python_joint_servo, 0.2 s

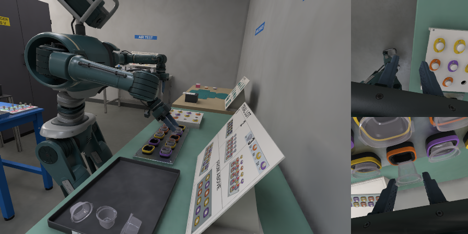R joints 81 9 -108 108 -145 95 118, 458 -4 82, 70 -14 -70, 20 98 1, 47. L joints 96 95 -92 116 -90 94 -89, 330 449 172, 0 1 -100, 94 -35 -1, 38. Torso joints 439. Base. Camera 468 -856 414, -1 95 -31, 100 3 7
right.servo_j([1.422, 0.166, -1.880, 1.891, -2.536, 1.657, 2.056])
right.gripper.move(0.047)
left.servo_j([1.672, 1.650, -1.612, 2.032, -1.563, 1.636, -1.550])
left.gripper.move(0.038)
torso.move(0.439)
base.move(0.000, 0.000, 0.000)

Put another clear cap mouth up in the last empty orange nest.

right.servo_j([1.410, 0.175, -1.900, 1.876, -2.555, 1.640, 2.051])
right.gripper.move(0.043)
